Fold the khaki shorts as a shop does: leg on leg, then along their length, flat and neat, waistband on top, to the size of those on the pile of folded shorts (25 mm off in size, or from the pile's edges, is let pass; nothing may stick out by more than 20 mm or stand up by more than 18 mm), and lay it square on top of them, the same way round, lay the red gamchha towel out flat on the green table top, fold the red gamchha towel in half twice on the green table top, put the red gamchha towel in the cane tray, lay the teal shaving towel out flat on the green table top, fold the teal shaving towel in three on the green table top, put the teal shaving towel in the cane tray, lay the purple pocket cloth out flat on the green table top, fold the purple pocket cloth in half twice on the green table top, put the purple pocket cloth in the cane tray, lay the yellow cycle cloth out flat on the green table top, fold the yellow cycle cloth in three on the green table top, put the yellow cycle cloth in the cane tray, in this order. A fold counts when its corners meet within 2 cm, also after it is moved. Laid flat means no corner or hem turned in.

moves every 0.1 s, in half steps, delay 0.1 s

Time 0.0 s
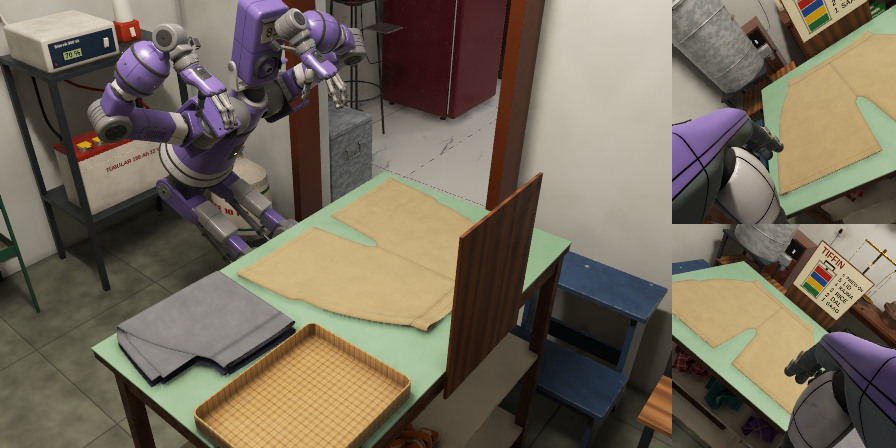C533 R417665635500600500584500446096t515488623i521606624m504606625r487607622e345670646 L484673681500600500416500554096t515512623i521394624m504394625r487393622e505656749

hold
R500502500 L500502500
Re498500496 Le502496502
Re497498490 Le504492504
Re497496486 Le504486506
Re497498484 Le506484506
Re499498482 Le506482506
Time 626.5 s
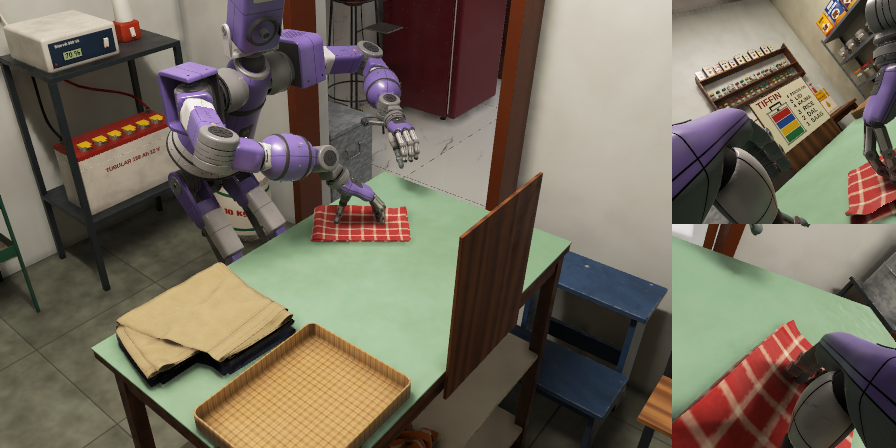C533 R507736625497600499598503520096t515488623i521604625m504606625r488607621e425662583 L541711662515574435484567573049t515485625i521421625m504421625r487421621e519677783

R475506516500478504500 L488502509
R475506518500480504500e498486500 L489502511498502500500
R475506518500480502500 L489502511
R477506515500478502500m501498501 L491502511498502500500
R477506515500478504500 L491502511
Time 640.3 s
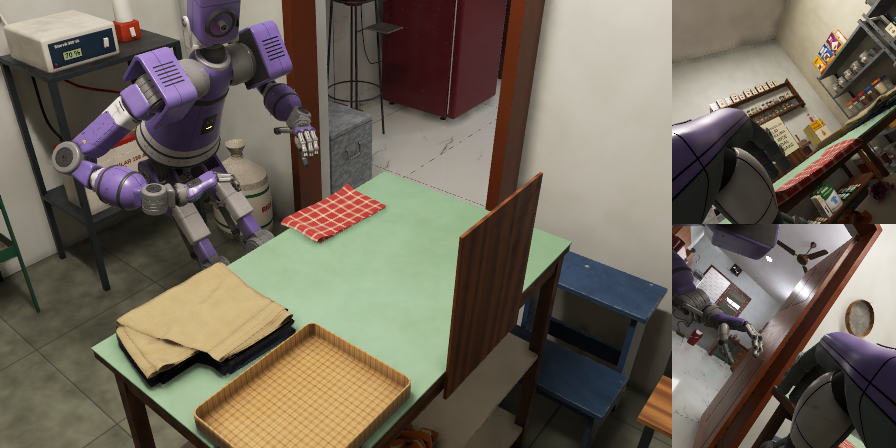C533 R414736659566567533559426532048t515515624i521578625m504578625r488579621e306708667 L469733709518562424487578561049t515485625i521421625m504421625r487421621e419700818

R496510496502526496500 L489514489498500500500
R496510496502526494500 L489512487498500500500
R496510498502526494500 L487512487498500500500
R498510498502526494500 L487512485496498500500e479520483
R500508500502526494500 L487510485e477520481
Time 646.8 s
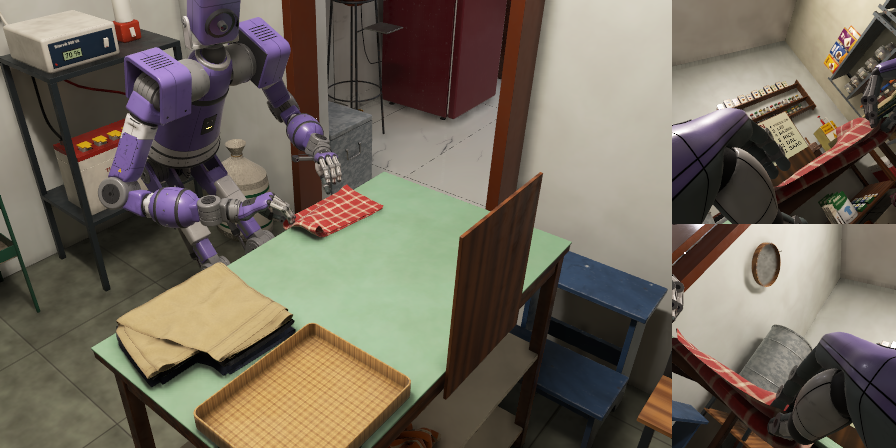C533 R460740632582557491557418494000t515538626i521554626m504552627r487557622e337730656 L487740679520557420486582555049t515485625i521421625m504421625r487421621e446724798

Rt500506498i500495499m500496498
Rt501520493i499490496m500492496r500498499
Rt503536485i498482492m501487493r500496499
Rt505545479i497476489m501485492r500496498
hold
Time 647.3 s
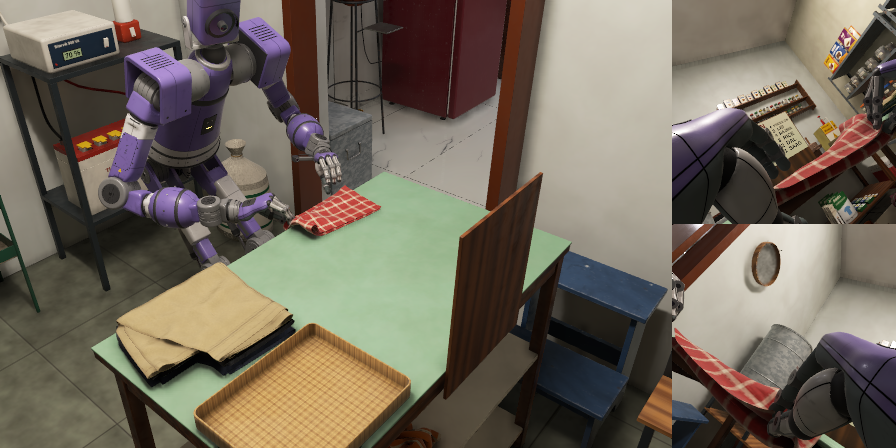C533 R460741632582557491557418494000t515539626i521552626m504550627r488553620e337731656 L487740679520557420486582556049t515485625i521421625m504421625r487421621e446724798

R502498500r500498500
R502496500r500499500
R502496498
Rr500499500
R502498500
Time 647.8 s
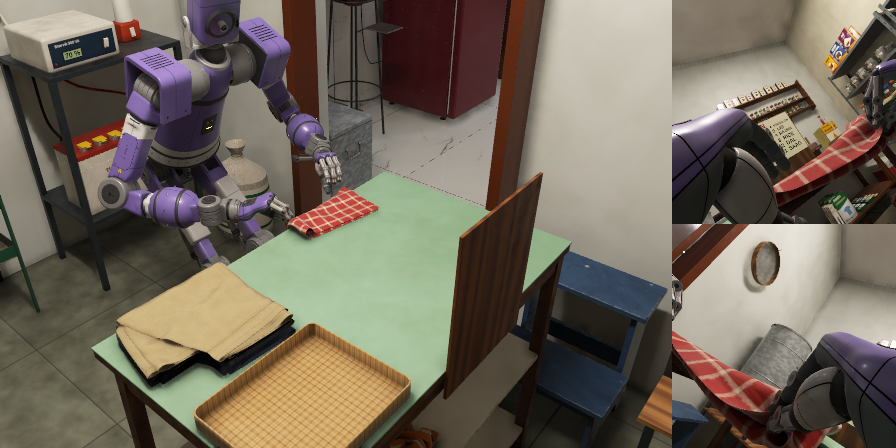C533 R461740631582557491557418494000t516540626i522551626m506551627r488551620e337730655 L487740679520557420486582556049t515485625i521421625m504421625r487421621e446724798

R502498500
R502498500r500499500
R502498498
R502496498
Rr500499500
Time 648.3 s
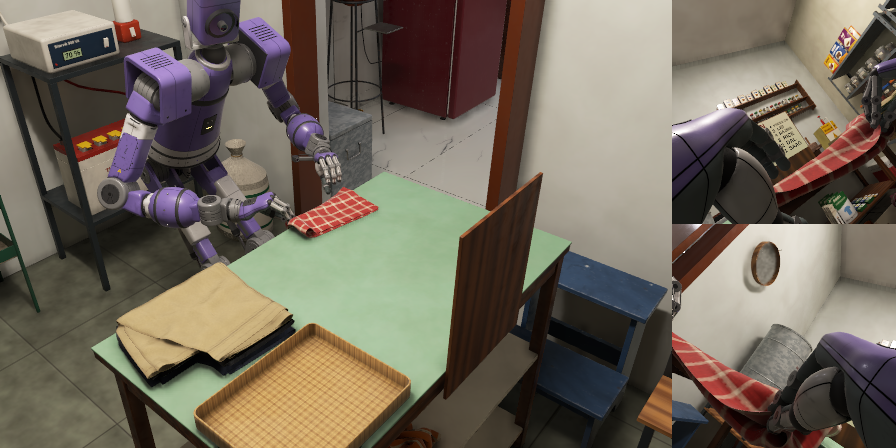C533 R461740631582557491557418494000t516540626i522551626m507551627r488549620e337730654 L487740679520557420486582556049t515485625i521421625m504421625r487421621e446724798

R502498500
R502498500
R502496498r500499500
hold
R502498498
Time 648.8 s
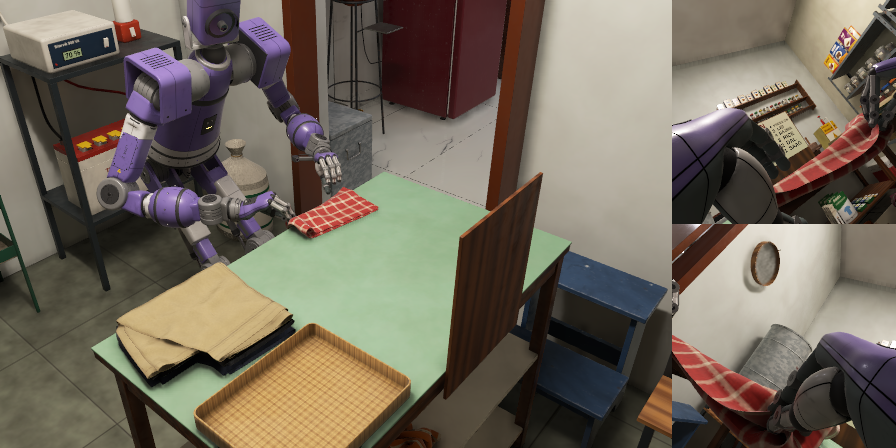C533 R461739631582557491557418494000t516540626i522551626m507551627r488548620e337729653 L487740679520557420486582556049t515485625i521421625m504421625r487421621e446724798

Rr500499500
R502500500
R502500500
hold
hold
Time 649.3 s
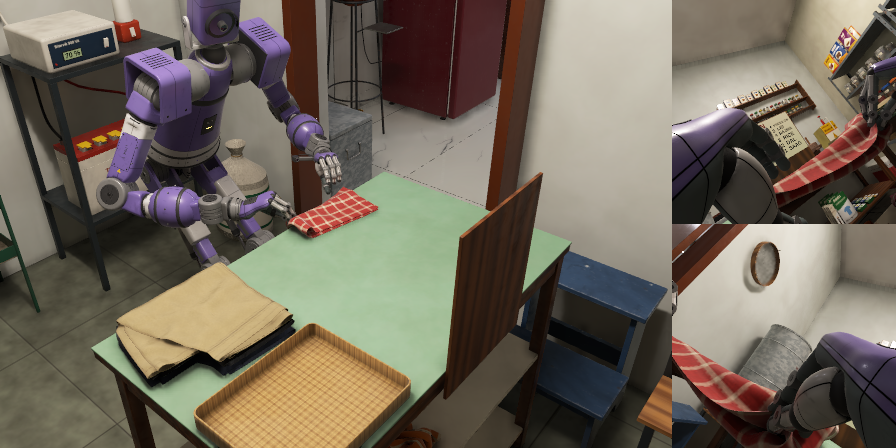C533 R461739631582557491557418494000t516540626i522552626m507551627r488546619e337729652 L487740679520557420486582556049t515485625i521421625m504421625r487421621e446724798

R498500500
R496500502 L502500498
R496498504r500499500 L504500496
R494498506 L506500496
R492498506 L506500496
R492500506 L504500496
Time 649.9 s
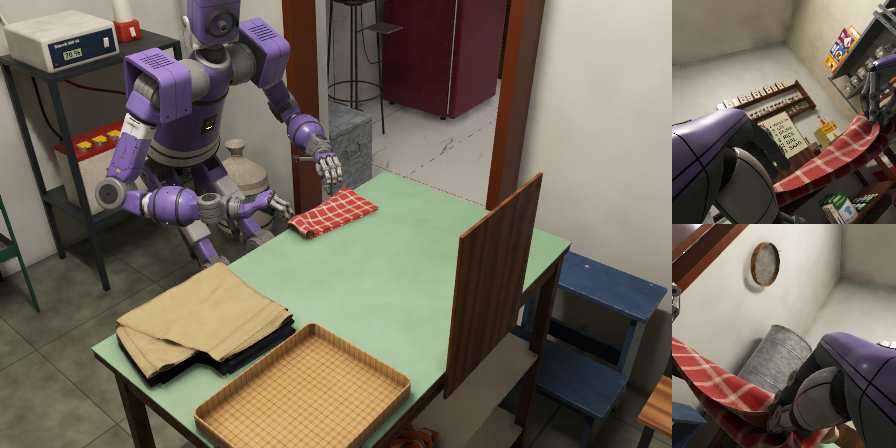C533 R460738632582557491557418494000t516540626i522552626m507551627r488546619e335729653 L488740678520557420486582556049t515485625i521421625m504421625r487421621e447724797

R494500504 L504500498
R496500504
R498498502 L502500498
hold
hold
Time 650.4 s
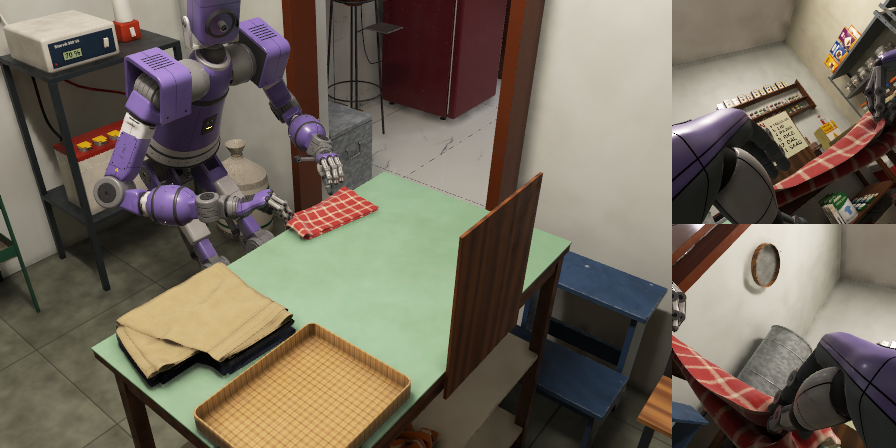C533 R459738633582557491557418494000t516540626i522552626m507551627r488545619e334728653 L489740677520557420486582556049t515485625i521421625m504421625r487421621e448725796

hold
L502500496t500503500i500497500m500497500r500497500
L503502488
L505502480
L509502475
L510500473
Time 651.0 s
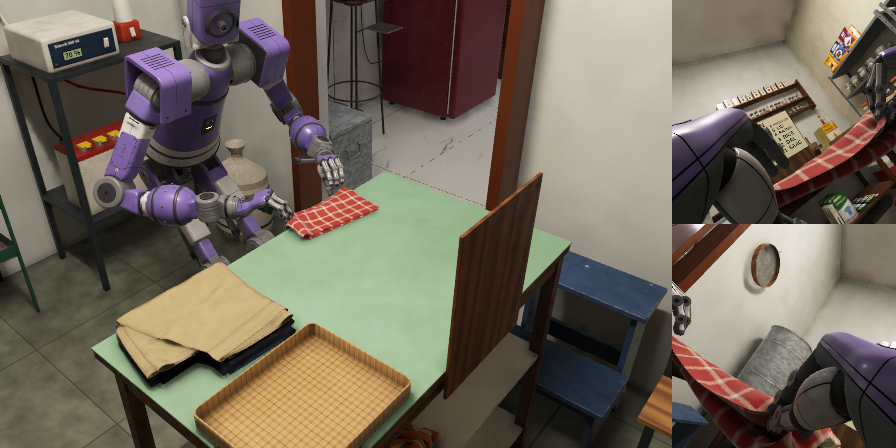C533 R459738633582557491557418494000t516540626i522552626m507551627r488545619e334728653 L489740674520557420486582555054t515488625i521419625m504419625r487419621e451726794

L512500473
L513500475
L515500477
L517500477
L519500479
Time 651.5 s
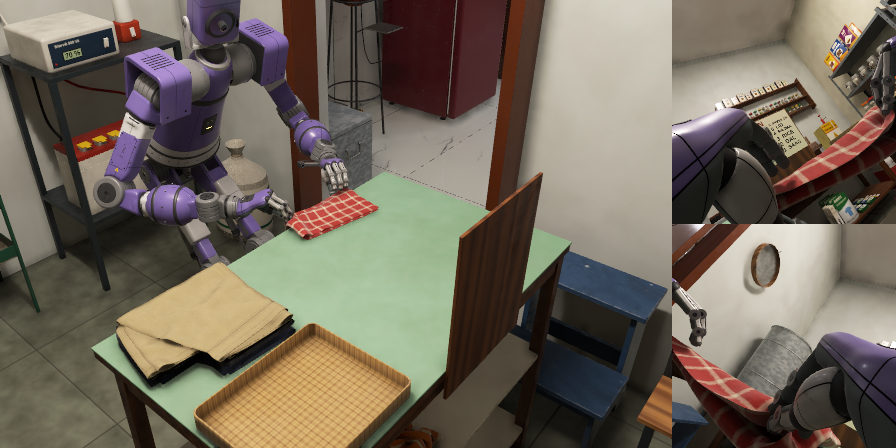C533 R459738633582557491557418494000t516540626i522552626m507551627r488545619e334728653 L493740668520557420486582556054t515488625i521419625m504419625r487419621e457727788

L517498479
L517498479
L515498483
L513498489
L508498494
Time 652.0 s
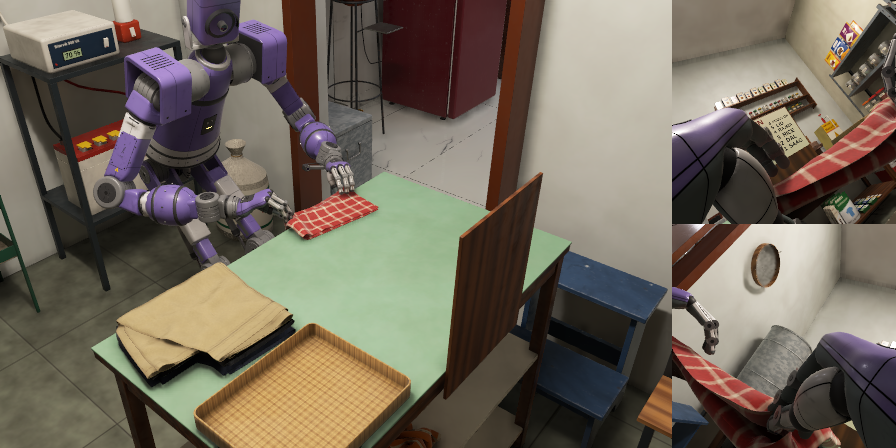C533 R459738633582557491557418494000t516540626i522552626m507551627r488545619e334728653 L497740663519557420486582556054t515488625i521419625m504419625r487419621e462728784

hold
hold
hold
L500496500
L500490500
L500484500
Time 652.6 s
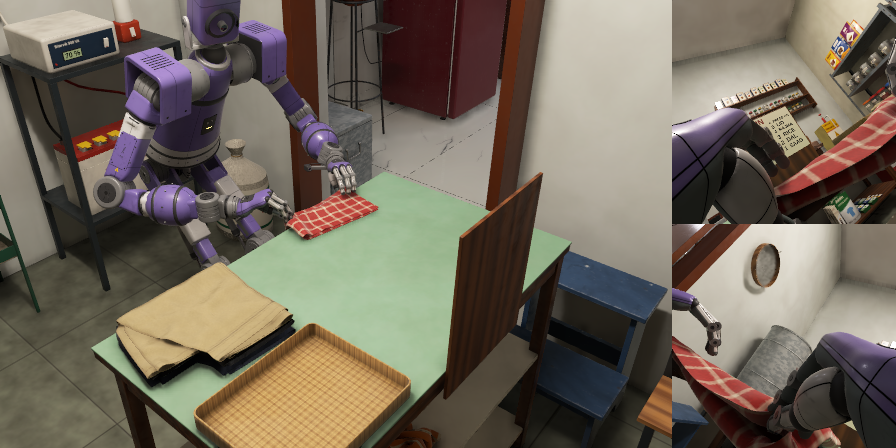C533 R459738633582557491557418494000t516540626i522552626m507551627r488545619e334728653 L498739662520557420486582556054t515488625i521419625m504419625r487419621e463727784

L500480500
L500482500
L500486500
hold
L500498500
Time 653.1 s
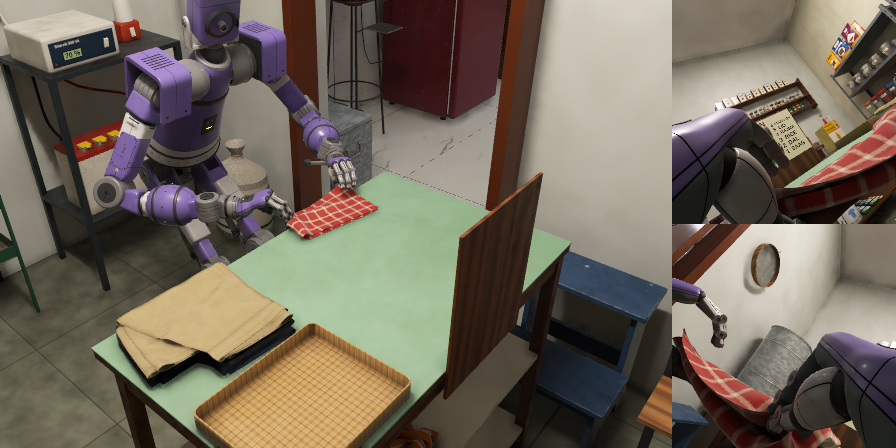C533 R459738633582557491557418494000t516540626i522552626m507551627r488545619e334728653 L498735662520557420486582556054t515488625i521419625m504419625r487419621e466725785

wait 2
Lt500494500i500505500m500505500r500505500
L500500502
L500502502i500505500m500505500r500505500
L498502504t500495500i500505500m500505500r500505500
L498502504t500496500i500505500m500505500r500505500
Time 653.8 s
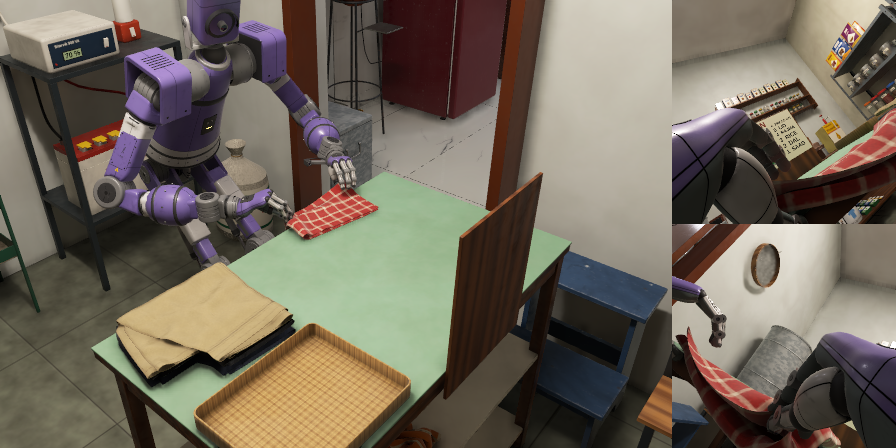C533 R459738633582557491557418494000t516540626i522552626m507551627r488545619e334728653 L498735663520557420486582556044t515482625i521424625m504424625r487424622e466725786

L498502504t500496500m500505500r500505500
L500502504t500495500i500504500m500505500r500505500
L500502504t500495500i500504500m500505500r500505500
L498502504t500495500i500504500m500505500r500505500
L498502504t500494500i500504500m500505500r500505500
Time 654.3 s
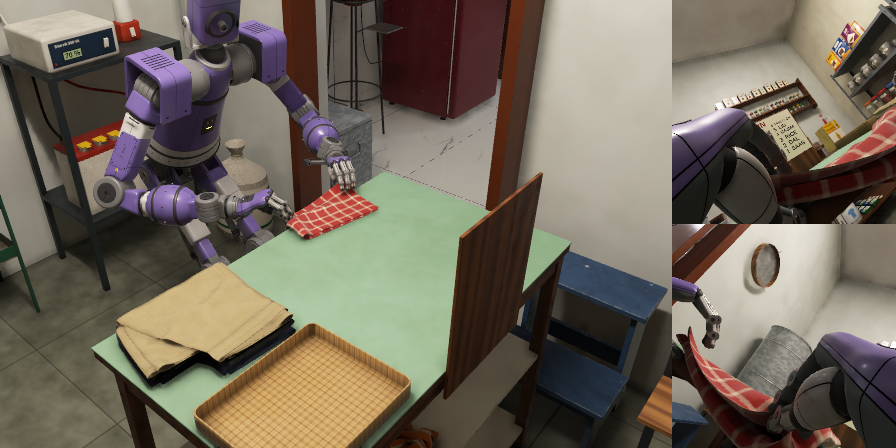C533 R459738633582557491557418494000t516540626i522552626m507551627r488545619e334728653 L497736664520557420486582556030t515476625i521431625m504432625r487432622e464725786

L498502504t500494499i500504500m500505500r500505500
L498502504t500494499i500504500m500505500r500505500
L498502504t500495500i500504500m500505500r500505500
L500502504i500504500m500505500r500505500
L500502504t500497500i500504500m500505500r500505500
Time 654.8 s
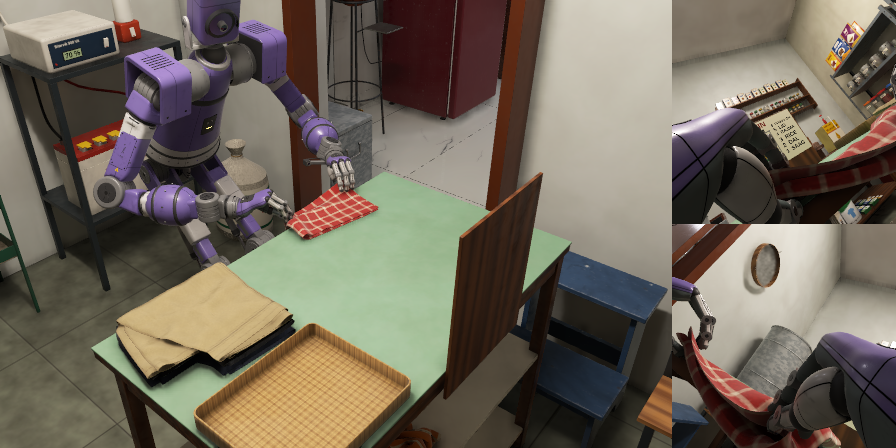C533 R459738633582557491557418494000t516540626i522552626m507551627r488545619e334728653 L497736665519557420486582556015t515468624i521436625m504439625r487439622e463725787

L500504504t500495500i500504500m500505500r500505500
L498502504t500495500i500505500m500505500r500505500
L498502504t500495500i500505500m500505500r500505500
L498502504t500495500i500505500m500506500r500505500
Lt500494500i500505500m500506499r500505500
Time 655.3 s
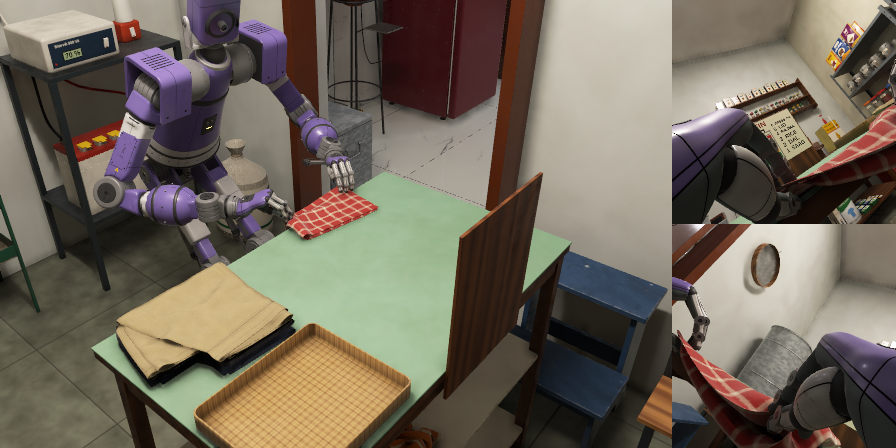C533 R459738633582557491557418494000t516540626i522552626m507551627r488545619e334728653 L497737666520557420486582556005t515463625i521443626m504445626r487447622e462725788

Lt500493500i500506500m500508499r500506500
Lt500494499i500507499m500503498
Lt500496498i500508498
Lt500487496m501507497
Lt502473490i499514494m501511495
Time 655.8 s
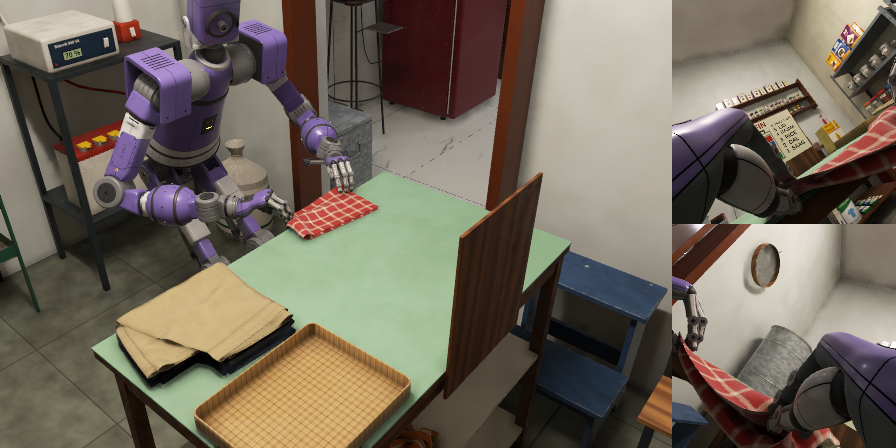C533 R459738633582557491557418494000t516540626i522552626m507551627r488545619e334728653 L497737666520557420486582555004t515465626i521446626m504446627r487451623e462725788

Lt504461482i498520490m501515493
Lt504459479i497523489m501516492
hold
Lm503515492
Lr502507496
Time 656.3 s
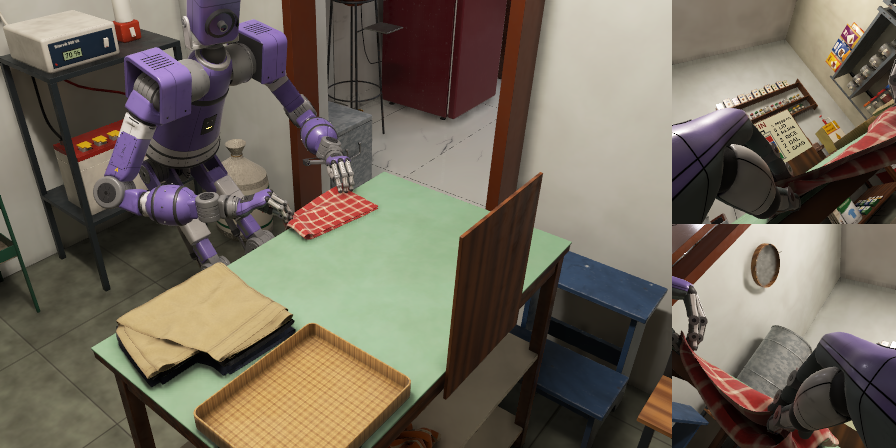C533 R459738633582557491557418494000t516540626i522552626m507551627r488545619e334728653 L497737666520557420487582555000t517462626i522446626m508447627r487451623e462725788

L500504500500500500500
R500498500
R500494498 L498502500r501504498
R502488496 L498500500
R502486496 L498500502
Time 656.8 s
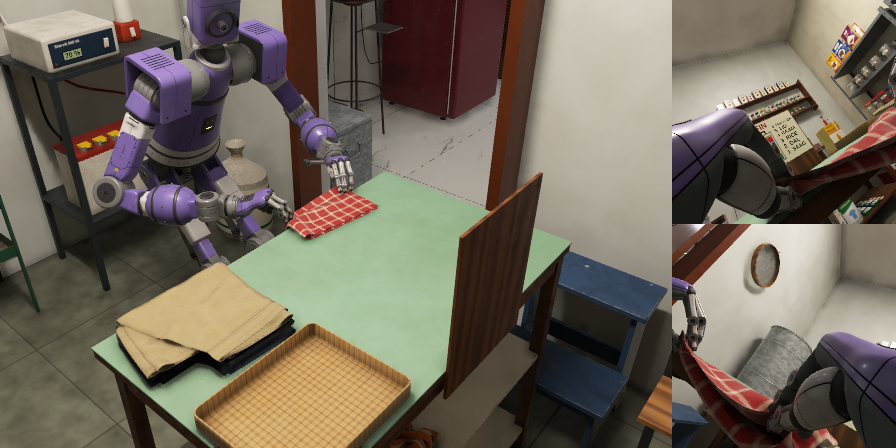C533 R459737633582557491557418494000t516540626i522552626m507551627r488545619e334727651 L497736666520557420487582555000t517462626i522446626m508447627r488454621e462726788

R502484494 L500498502
R504486492 L500496500
R506490492
R508494492 L500496500
R509494489
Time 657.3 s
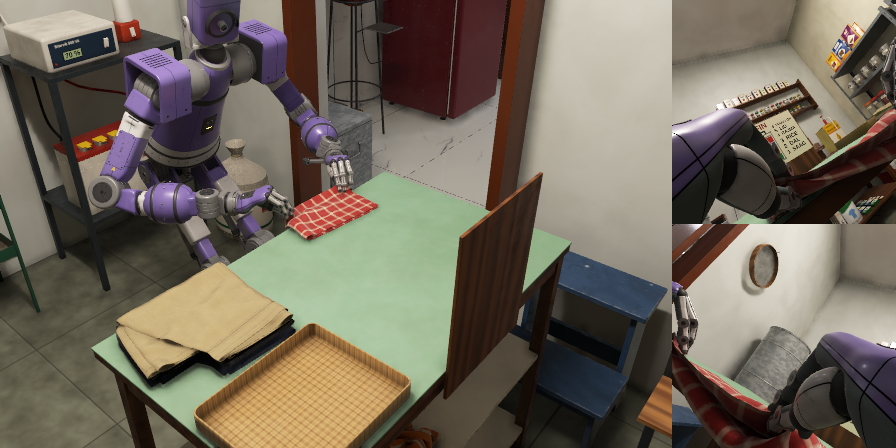C533 R460734631582557491557418494000t516540626i522552626m507551627r488545619e334724644 L497736666520557420486582555000t517461626i522446626m508447627r488457620e462725788

R511496487 L500496500
R513498485
R511500487
R508498492
hold
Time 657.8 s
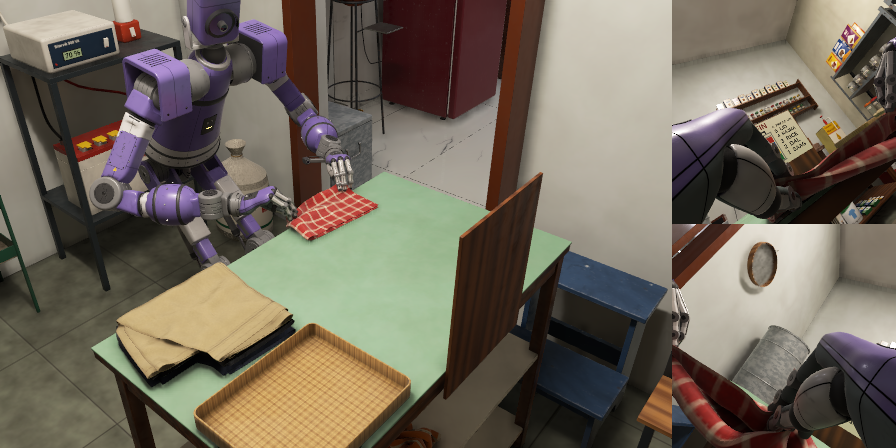C533 R463733628582557491557418494000t516540626i522552626m507551627r488545619e337723641 L497735666520557420486582555000t517461626i522446626m508447627r488457619e463725789

hold
hold
R498502504
R494504506
R489506511
R487506515
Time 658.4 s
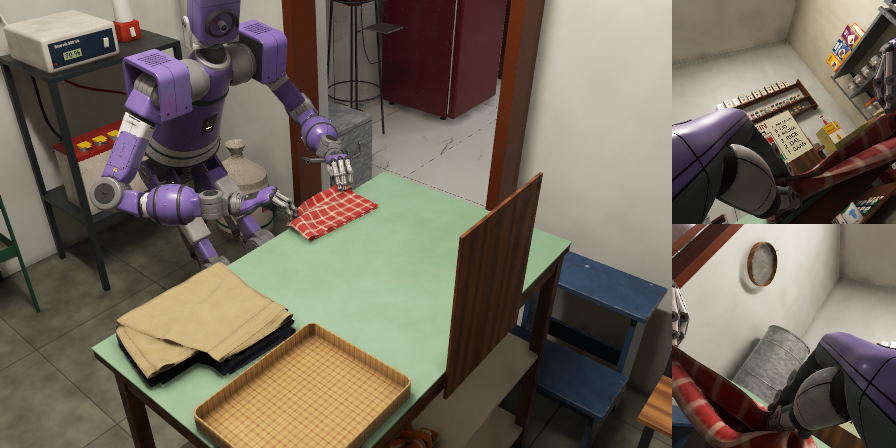C533 R462733628582557491557418494000t516540626i522552626m507551627r488545619e336724643 L497735666520557420486582555000t517461626i522446626m508447627r488457619e463725789

R489506513
R490506509
hold
R498500502
hold
